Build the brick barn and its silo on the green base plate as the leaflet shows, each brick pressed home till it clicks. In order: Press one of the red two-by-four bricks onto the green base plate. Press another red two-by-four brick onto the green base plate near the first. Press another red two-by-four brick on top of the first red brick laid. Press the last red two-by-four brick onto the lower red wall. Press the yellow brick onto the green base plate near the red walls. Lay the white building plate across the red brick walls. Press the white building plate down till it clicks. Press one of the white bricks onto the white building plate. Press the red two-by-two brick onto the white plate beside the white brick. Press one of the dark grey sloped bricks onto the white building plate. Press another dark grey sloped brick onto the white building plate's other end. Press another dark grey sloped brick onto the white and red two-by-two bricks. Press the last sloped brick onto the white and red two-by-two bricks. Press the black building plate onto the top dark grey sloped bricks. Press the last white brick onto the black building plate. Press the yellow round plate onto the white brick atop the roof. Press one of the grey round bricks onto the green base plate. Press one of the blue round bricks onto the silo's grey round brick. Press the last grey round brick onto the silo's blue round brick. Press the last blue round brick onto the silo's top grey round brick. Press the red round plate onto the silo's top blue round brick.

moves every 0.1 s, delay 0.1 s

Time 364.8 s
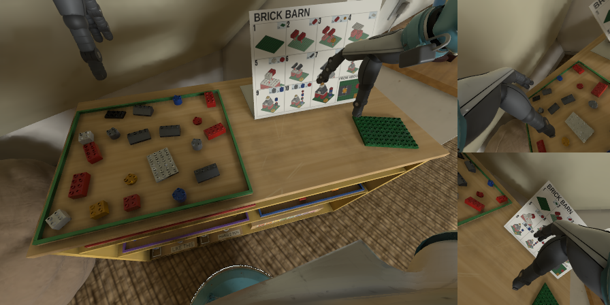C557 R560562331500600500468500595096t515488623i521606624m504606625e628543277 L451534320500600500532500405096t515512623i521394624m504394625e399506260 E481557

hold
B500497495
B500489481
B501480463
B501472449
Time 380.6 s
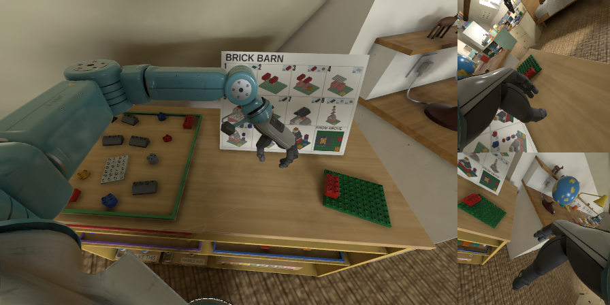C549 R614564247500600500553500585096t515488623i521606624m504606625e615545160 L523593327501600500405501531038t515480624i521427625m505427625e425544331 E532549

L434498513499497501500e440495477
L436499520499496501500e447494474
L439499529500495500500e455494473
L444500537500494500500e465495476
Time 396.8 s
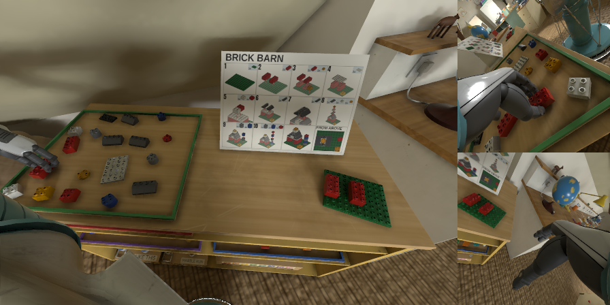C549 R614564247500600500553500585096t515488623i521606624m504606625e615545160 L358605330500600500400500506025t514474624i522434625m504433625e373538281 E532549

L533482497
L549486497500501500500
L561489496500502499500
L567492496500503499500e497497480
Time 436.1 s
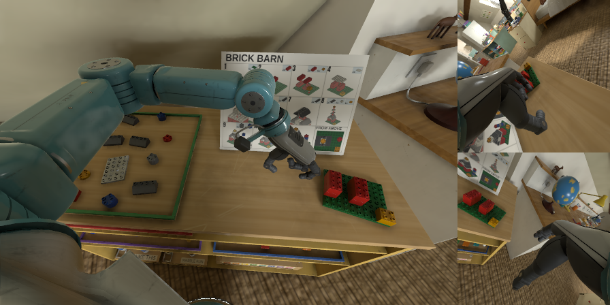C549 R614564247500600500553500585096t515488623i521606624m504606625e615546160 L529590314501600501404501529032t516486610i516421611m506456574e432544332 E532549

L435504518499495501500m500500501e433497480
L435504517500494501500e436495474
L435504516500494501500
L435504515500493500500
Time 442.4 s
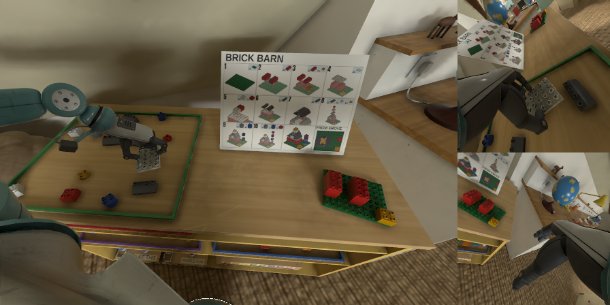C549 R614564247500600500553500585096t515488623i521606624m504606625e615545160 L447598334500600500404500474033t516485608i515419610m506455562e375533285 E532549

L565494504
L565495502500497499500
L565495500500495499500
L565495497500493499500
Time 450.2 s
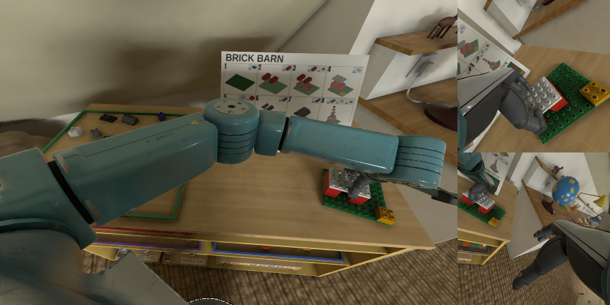C549 R614564247500600500553500585096t515488623i521606624m504606625e615545160 L581602313499600496464496407035t514485607i515413613m506455563e500551309 E532549

L500492500502500499500t499505506i500498504m500500501
L500483499504500499500t500504505i501502501m500501505e500488503
L500479499i501504500m500502507
L500481500t501501502m500501508
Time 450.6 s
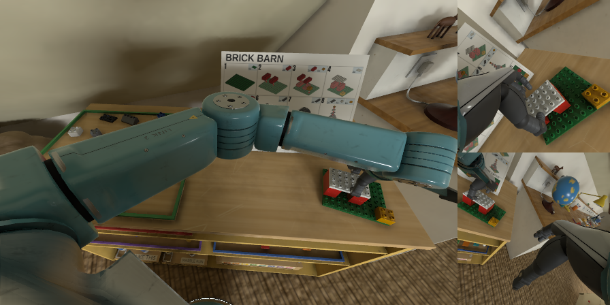C549 R614564247500600500553500585096t515488623i521606624m504606625e615545160 L580595313500600500464500407039t514489613i515414616m506456567e500547310 E532549

L500488500i500502500m500500506
hold
Li500501500m500500502
L500501500
hold
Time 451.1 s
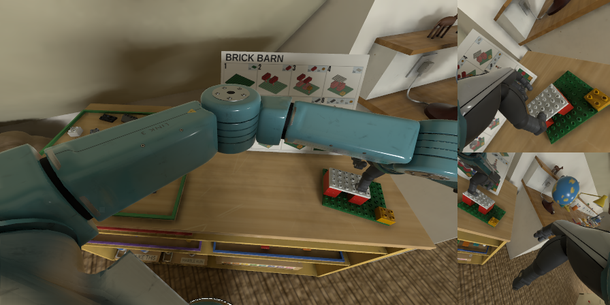C549 R614564247500600500553500585096t515488623i521606624m504606625e615545160 L580592313500600500464500407038t515490614i515416615m506457574e501546310 E532549

hold
hold
L500502500
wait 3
Lt505498501i500497501m500500501
Lt529485503i501485502m499501515
Lt550464494i504462497m498472545
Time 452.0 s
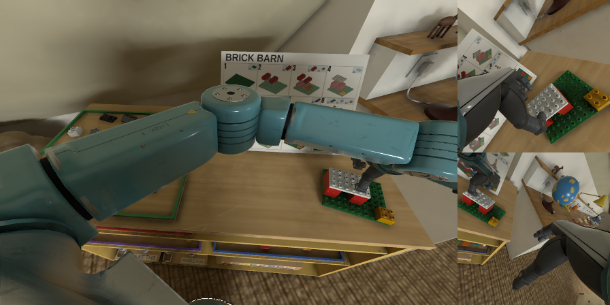C549 R614564247500600500553500585096t515488623i521606624m504606625e615545160 L580592313500600500464500407038t518489615i515414616m506457575e501546310 E532549

Lt552443479i507455489m497419545
Lt528432464i509458480m499398516
Lt493437463i508477484m500421488
Lt482459474
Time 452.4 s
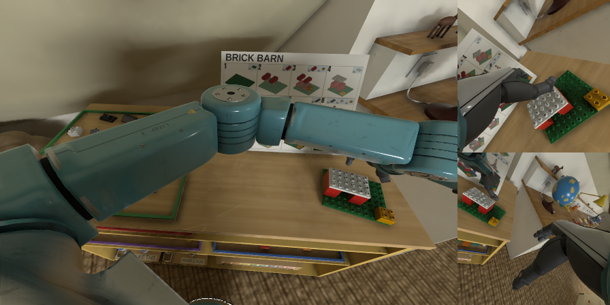C549 R614564247500600500553500585096t515488623i521606624m504606625e615545160 L580593313500600500464500407044t577426592i523363603m504371621e501546310 E532549

Lt486482489i501501501m501492493
Lt494503503i494523519m500519511
Lt493521512i491555529m499567515
Lt483536513i492581523m501596483
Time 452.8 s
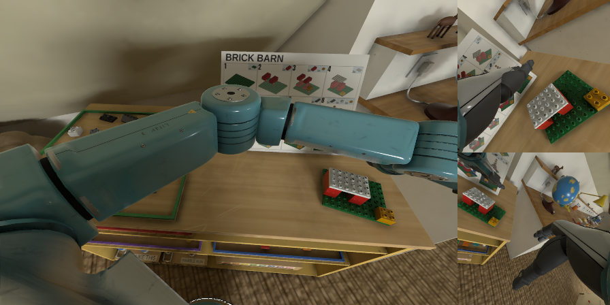C549 R614564247500600500553500585096t515488623i521606624m504606625e615545160 L580593313500600500464500407018t558400578i522370610m504365616e501546310 E532549

Lt471545503i497572507m502578457
Lt472538495i500544497m503538456
Lt480525495i501516497
Lt489512496i500501500m500502493
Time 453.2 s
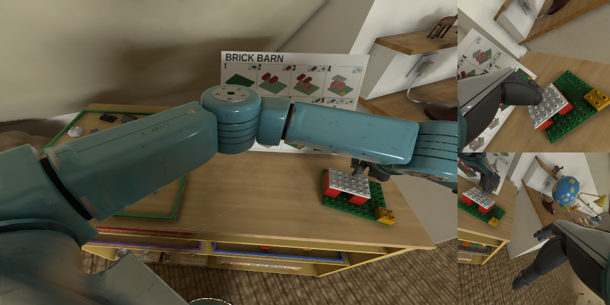C549 R614564247500600500553500585096t515488623i521606624m504606625e615545160 L580593313500600500464500407000t531447584i517454624m506456581e501546310 E532549

Lt492503497i500498501m500500495
L495501502t496501498m500500496
L487503505t499501498
L482504506t499501499
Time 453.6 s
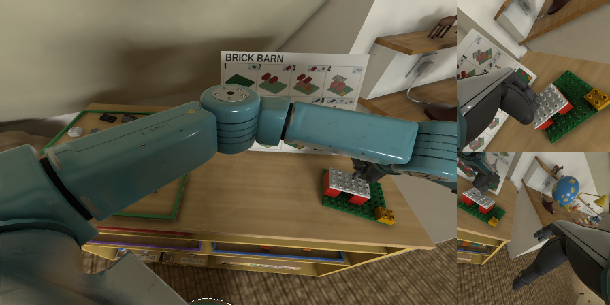C549 R614564247500600500553500585096t515488623i521606624m504606625e615545160 L579593314500600500464500407000t522455582i517451625m506456575e498546312 E532549

L481504507
L485506505t499500499
L492509503
L498511501
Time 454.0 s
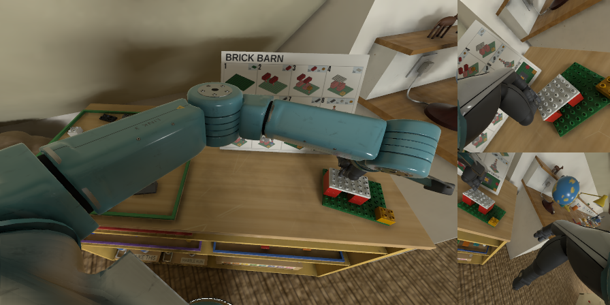C549 R614564247500600500553500585096t515488623i521606624m504606625e615545160 L572595316500600500464500407000t521456581i518452625m506457575e493549316 E532549

L500511500
L500510499
L500511499500500500500
L500514498e500503499
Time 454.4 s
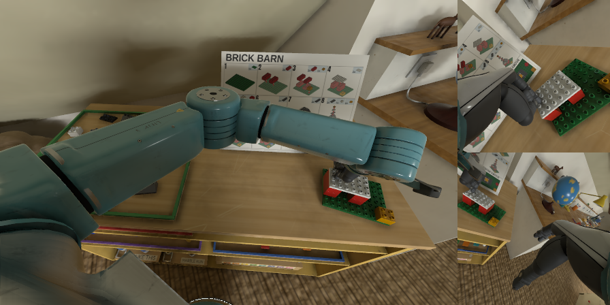C549 R614564247500600500553500585096t515488623i521606624m504606625e615545161 L572598317501600501464501407000t521456580i518454624m506457575e493550316 E532549

L499517498i499497501
L499519497
L499522497
L499518496i499495502
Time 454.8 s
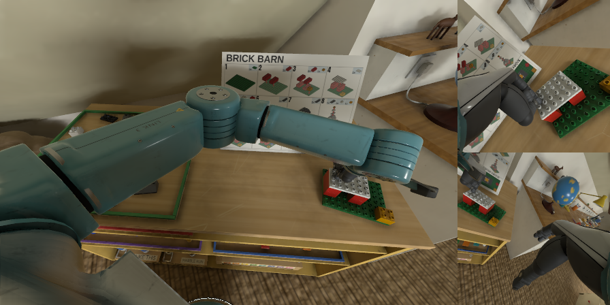C549 R614564247500600500553500585096t515488623i521606624m504606625e615546161 L573598318502600502465502406000t521456580i518456623m506457575e493550317 E532549

L500510496
L500503496i499493502
L500498498i499494502
L500493498i499494502
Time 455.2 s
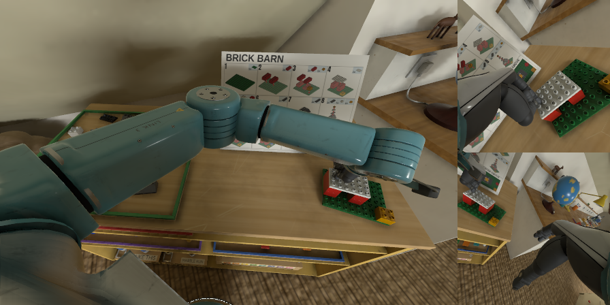C549 R614564247500600500553500585096t515488623i521606624m504606625e615545160 L572598316501600500464501407000t521456580i517453624m506457575e493549316 E532549

L500489499i499494502
L500491500i500501500
hold
Li501504499
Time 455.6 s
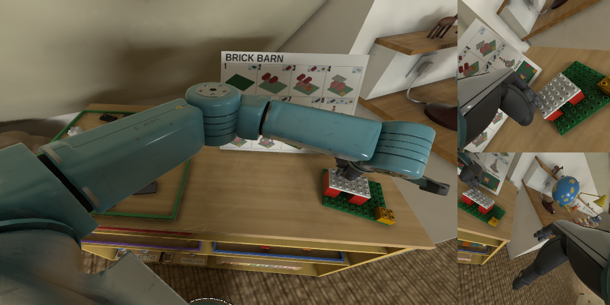C549 R614564247500600500553500585096t515488623i521606624m504606625e615545160 L572594316500600500464500407000t521456580i517449625m506457575e493548316 E532549

L500500500
hold
hold
L510500496
L520500493
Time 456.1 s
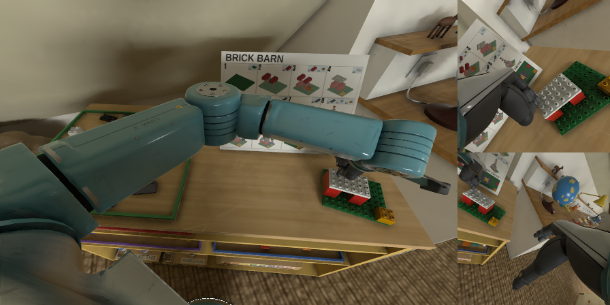C549 R614564247500600500553500585096t515488623i521606624m504606625e615545160 L573594315500600500464500407000t521456580i518452625m506457575e495548315 E532549

L524500491
L523501492
L523501492
L522501492e518495479
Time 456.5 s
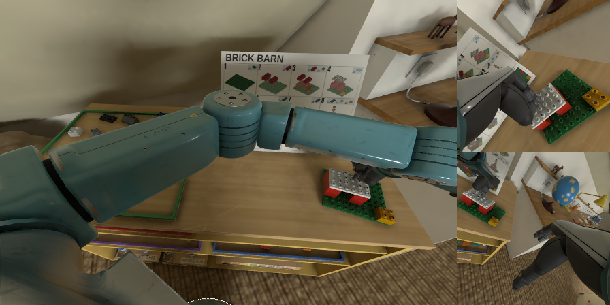C549 R614564247500600500553500585096t515488623i521606624m504606625e615545160 L583594312500600500464500407000t521456580i518452625m506457575e503547307 E532549

L514505494
L505509498
L500512500
L500512500
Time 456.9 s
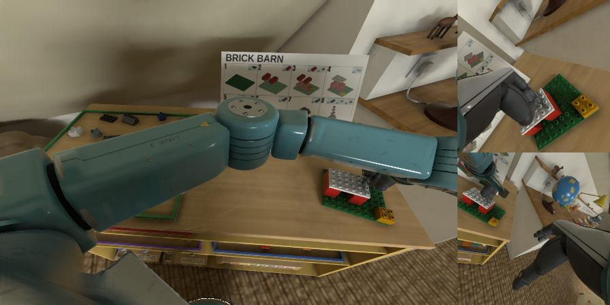C549 R614564247500600500553500585096t515488623i521606624m504606625e615545160 L587598311500600500464500407000t521456580i518453624m506457575e506548303 E532549

L499511500
L499514499
L499517498i499498501
L498519497i499496501
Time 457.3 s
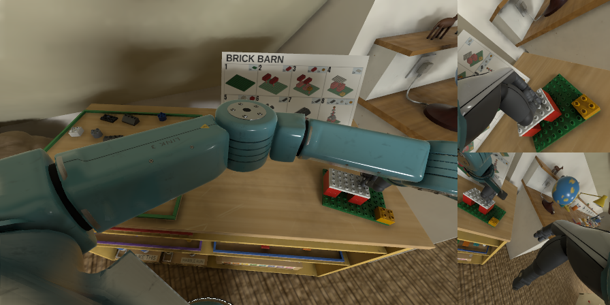C549 R614564247500600500553500585096t515488623i521606624m504606625e615546161 L588598312502600501465502407000t521456580i518455623m506457575e506549303 E532549

L498522497i499496501
hold
L499515497i499497501
L499506497
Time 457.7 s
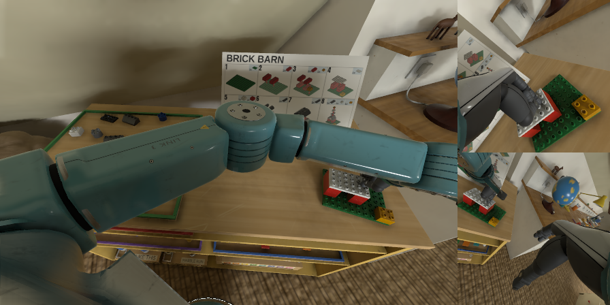C549 R614565247500600500553500585096t515488623i521606624m504606625e615546161 L588598312502600501465502407000t521457580i518456623m506457575e506549303 E532549

L499500497i499496501
L499494498i499494502
L500490499i499494502
L500490500i499497501
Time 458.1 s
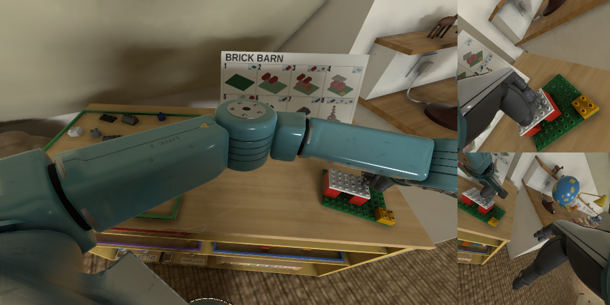C549 R614564247500600500553500585096t515488623i521606624m504606625e615545160 L587596311500600500464500407000t521456580i517452625m506457575e506548303 E532549

L500495500
L500498500i500502500
hold
hold
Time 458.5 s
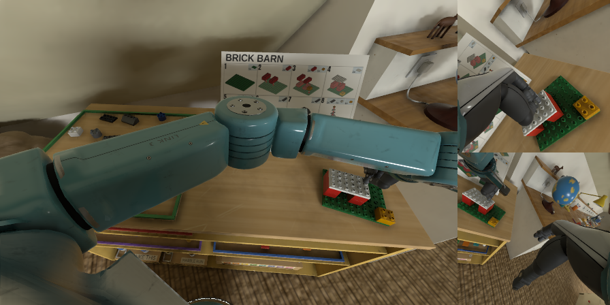C549 R614564247500600500553500585096t515488623i521606624m504606625e615545160 L587594311500600500464500407000t521456580i517452624m506457575e506547303 E532549

hold
Lt500500508i499491503m500500504
Lt498507528i500472505m499495522
Lt496531542i502458503m499473543
Lt495554534i504454498m500448545
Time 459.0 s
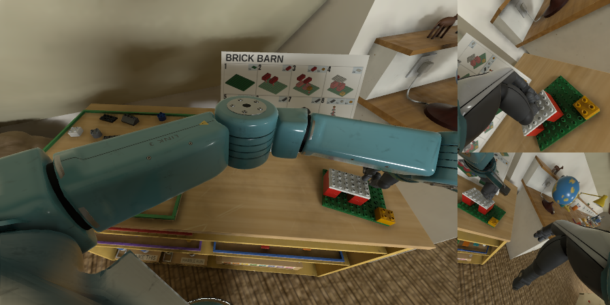C549 R614564247500600500553500585096t515488623i521606624m504606625e615545160 L587594311500600500464500407007t519462607i517427629m505452598e506547303 E532549

Lt496549517i505469496m501447528
Lt499528502i504482496m502462508
Lt499511498i504492498m501481500
Lt500504499
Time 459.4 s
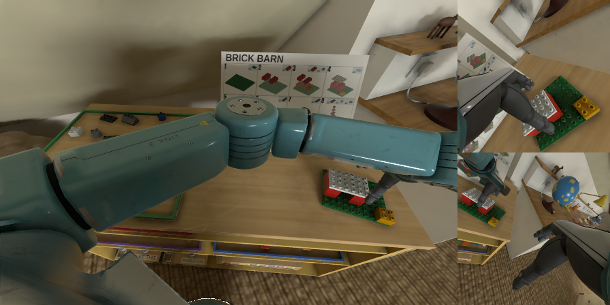C549 R614564247500600500553500585096t515488623i521606624m504606625e615545160 L587594311500600500464500407096t515510624i522395625m506397626e506547303 E532549

hold
L498499501t500497501i500504501m500502500
L491495503t500491501i500510501m500509499e493495510
L482491507t500488501i500514501m500511500
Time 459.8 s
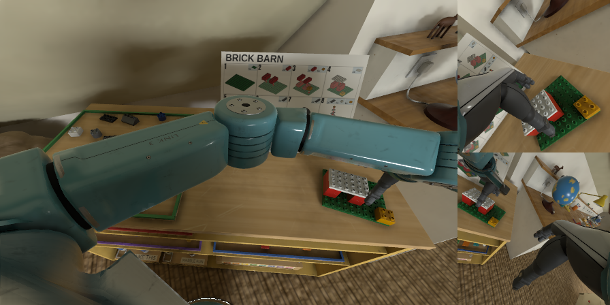C549 R614564247500600500553500585096t515488623i521606624m504606625e615545160 L586594311500600500464500407095t515508624i523399626m506397626e505546305 E532549

L466489516t500488500i500512500m500511500
L452490523500501500500t500490500i500511500m500512500e457489543
L443491527500503500500t500489500i500511500m500512500e447486545
L440493529499504501500t500487500i500511500m500512500e441490540
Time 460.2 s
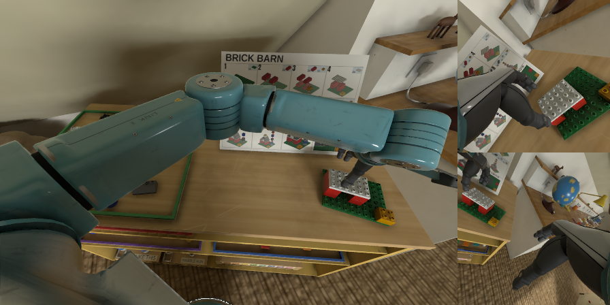C549 R614564247500600500553500585096t515488623i521606624m504606625e615545160 L567589319501600501462501407065t515494625i524415626m506412625e488542321 E532549

L439494530499505501500t500493500i500505500e437496533
L438494530500505501500t500496500i500501500m500502500e433497526
L438495528500506501500t500501500i500502500m500502500e430502519
L438495526499507501500t500497500i500503500m500504500
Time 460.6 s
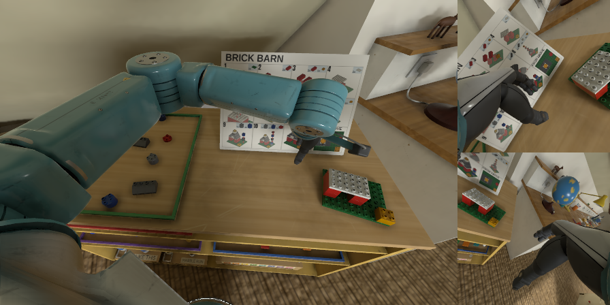C549 R614564247500600500553500585096t515488623i521606624m504606625e615546160 L541587332501600501455501411052t515487625i524420626m506419625e460542333 E532549

L437496525499507501500t500501500i500501500m500501500
L437495524500506501500t500495499i500502499m500502499
L436496522500506501500t500498500i500501500m500502500
L436496520500505500500i500502500m500502500e427494481
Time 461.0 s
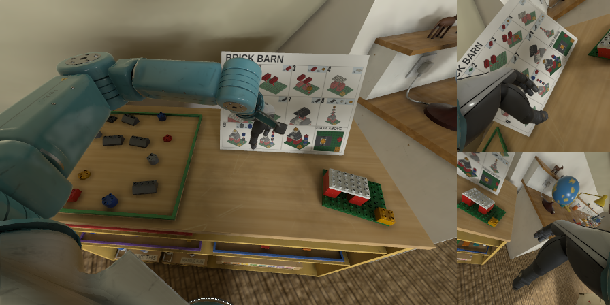C549 R614564247500600500553500585096t515488623i521606624m504606625e615546160 L514585342500600500446500416046t515484624i523423625m506422625e428542332 E532549

L435496518500503500500t500495500i500504500m500504500e430492474
L434496516t500498500i500501500m500501500
L434497515t499500500i500499500
L434498514t500502500m500499500
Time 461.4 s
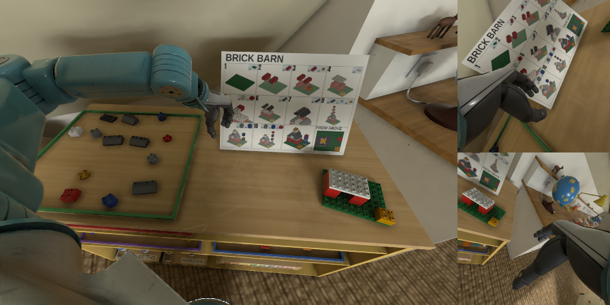C549 R614564247500600500553500585096t515488623i521606624m504606625e615545160 L486583349501600501444501417041t515481624i524425625m506424625e399539318 E532549

L434499512499497501500
L433499511499494501500
L433499510500492500500
L433501510500490500500e471495452
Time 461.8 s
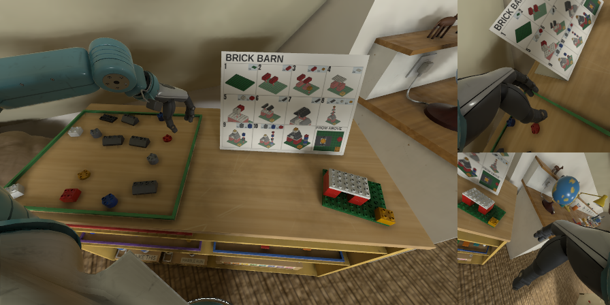C549 R614564247500600500553500585096t515488623i521606624m504606625e615545160 L458583353500600500450500414044t515483624i524424625m506424625e381536297 E532549

L433502510500489500500e478497455
L433502510500487500500e483497458
L433504509500486501500e488497464
L434504510500486501500e491498469
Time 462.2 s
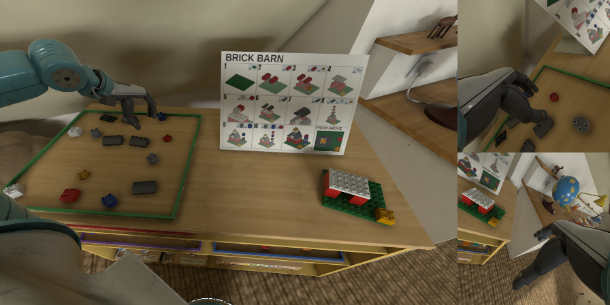C549 R614564247500600500553500585096t515488623i521606624m504606625e615545160 L429583357501600500466500406044t515483624i524424625m506424625e373534279 E532549

L434505511500485501500e494498476
L434507511500485500500e497499483
L435508512500485500500e498500488
L435510513500486501500e499501494
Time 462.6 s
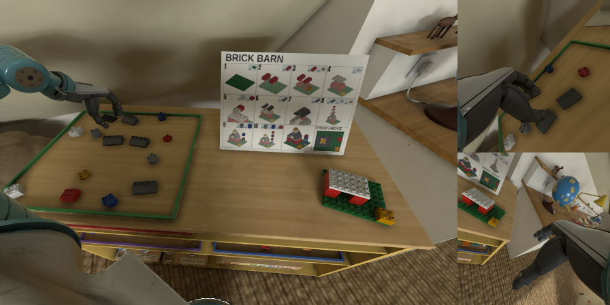C549 R614564247500600500553500585096t515488623i521606624m504606625e615545160 L401586362501600500488500401044t515483624i524424625m506424625e371534270 E532549

L436511514500487501500e500502500
L437512515500488500500e501502506
L441513515500490500500e502503510
L446514514500493501500e503505514
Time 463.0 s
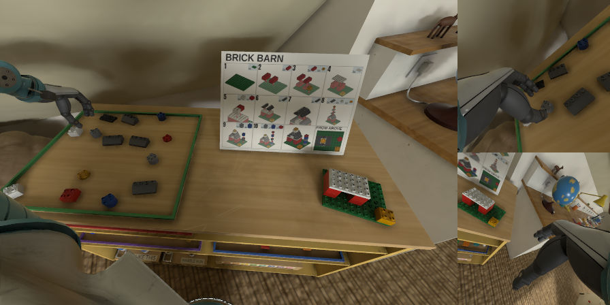C549 R614564247500600500553500585096t515488623i521606624m504606625e615545160 L374591368501600500505499400044t515483624i524424625m506424625e371535272 E532549

L456514512501496501500e503507515
L466514509501498501500e503506513
L477512506e503504510
L487510504500499501500e502504508
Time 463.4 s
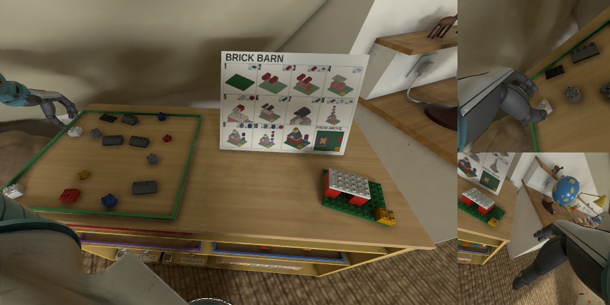C549 R614564247500600500553500585096t515488623i521606624m504606625e615545160 L358597372501600500509500400044t515483624i524424625m506424625e373538278 E532549

L494507502
hold
hold
hold
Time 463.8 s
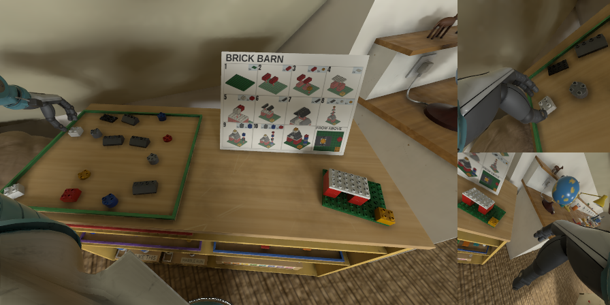C549 R614564247500600500553500585096t515488623i521606624m504606625e615545160 L357599372500600500510500400044t515483624i524424625m506424625e373539279 E532549

hold
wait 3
L500499500
hold
hold
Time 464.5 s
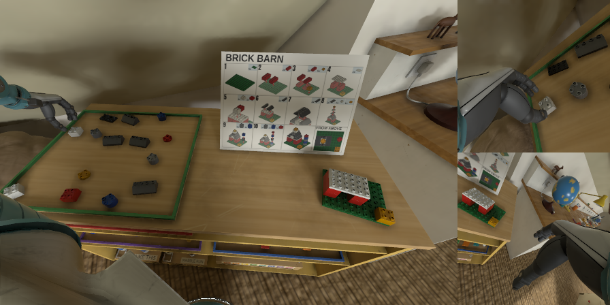C549 R614564247500600500553500585096t515488623i521606624m504606625e615545160 L357599372500600500510500400044t515483624i524424625m506424625e373539279 E532549

hold
L500505499
L500510499
L501514499500501500500
L501515500
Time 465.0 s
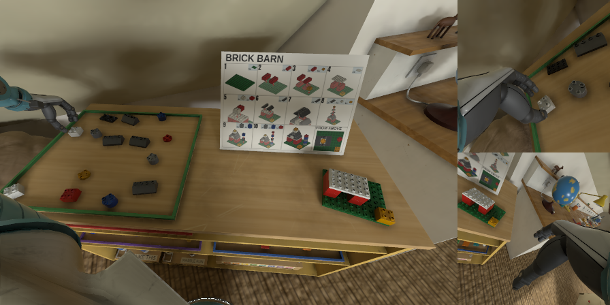C549 R614564247500600500553500585096t515488623i521606624m504606625e615545160 L357602372500600500509500400044t515483624i524424625m506424625e373539280 E532549

L500513500
L500510500t500497500i500503500m500503500
L500507500t500495500i500505500m500505500
L500504500t500495500i500505500m500505500
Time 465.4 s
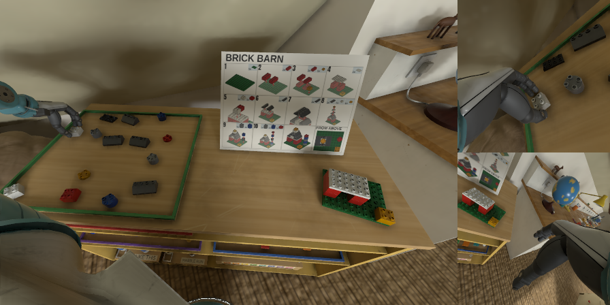C549 R614564247500600500553500585096t515488623i521606624m504606625e615545160 L357607372500600500509500400041t515482624i523425625m506425625e373540281 E532549

Lt500495500i500505500m500505500
Lt500496500i500505500m500505500
Lt500496500i500505500m500505500
Lt500496500i500505500m500505500
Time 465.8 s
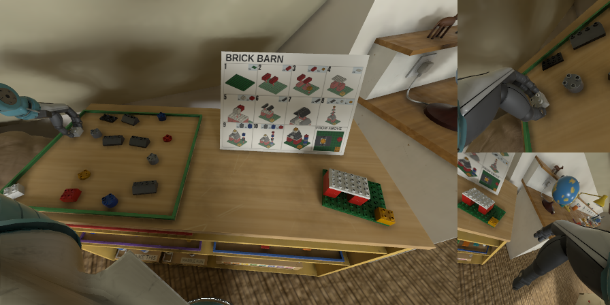C549 R614564247500600500553500585096t515488623i521606624m504606625e615545160 L357607372500600500509500400030t516477625i524431625m506431625e373540281 E532549

Lt500495499i500503499m500502499
Lt501481495i499508498m500508497
Lt503469489i498514495m499513494
Lt503466486i498516494m499515493
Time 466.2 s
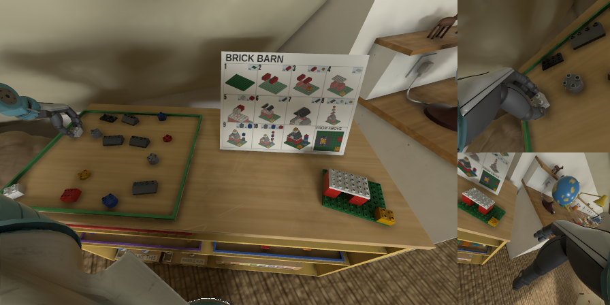C549 R614564247500600500553500585096t515488623i521606624m504606625e615545160 L357607372500600500509500400026t515475624i524433625m507433625e373540281 E532549

L500499500t503466487i498518494m499517493
L500490500
L503480499
L517474496500502500500
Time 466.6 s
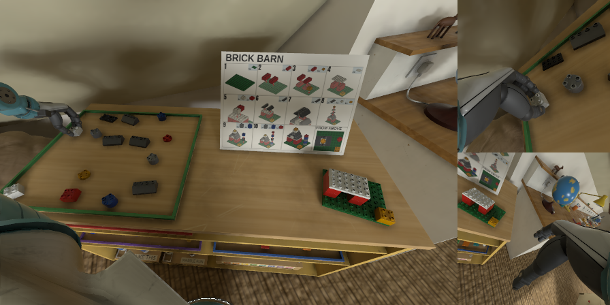C549 R614564247500600500553500585096t515488623i521606624m504606625e615545160 L357605372500600500509500400025t515474624i524434625m506433625e373539279 E532549

L533474491500505500500
L549479487500510500500
L559484485500515499500e497496484
L564488484500518499500e498500488
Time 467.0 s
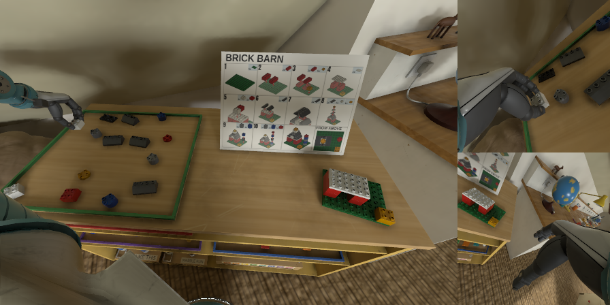C549 R614564247500600500553500585096t515488623i521606624m504606625e615545161 L373595368499600500498500400025t515474624i524434625m506434625e371535272 E532549

L565491483499519499500e498501491
L566492483499520499500e499499497
L566494483500520499500e501499504
L567495484500520500500e502501509
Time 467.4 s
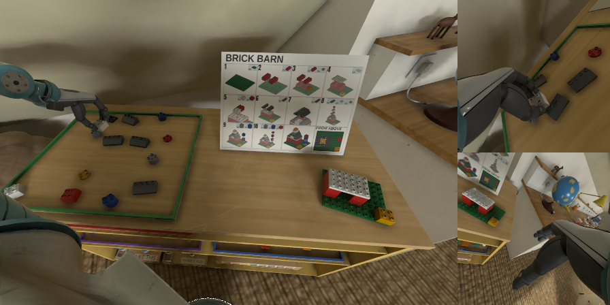C549 R614564247500600500553500585096t515488623i521606624m504606625e615545161 L401591361500600500471500404025t515474624i524434625m506434625e371535270 E532549

L567495484500519499500e503501514
L566496483499519499500e504501520
L566497483499519499500e506502525
L566497483500519499500e508503529
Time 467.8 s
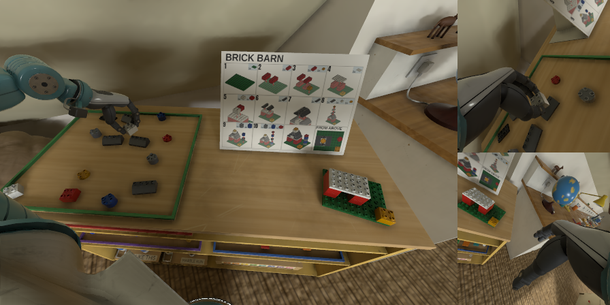C549 R614564247500600500553500585096t515488623i521606624m504606625e615545160 L429589354500600500445500417025t515474624i524434625m506434625e372536278 E532549

L565497483500519500500
L565497483500519500500
L565498482499519499500
L565498482499518499500
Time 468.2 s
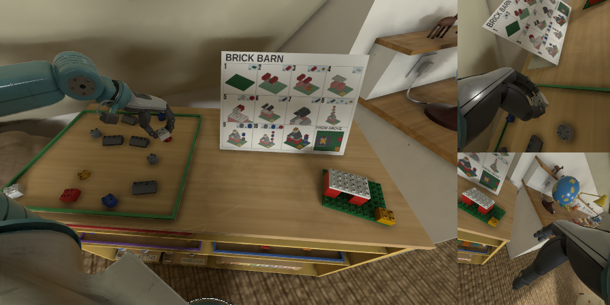C549 R614564247500600500553500585096t515488623i521606624m504606625e615545160 L457587346499600500424500435025t515474624i524434625m506434625e379536294 E532549

L565498482500518499500
L565498482500518500500
L565498481500518500500e543504546
L565498481500518499500t504466486e548502542
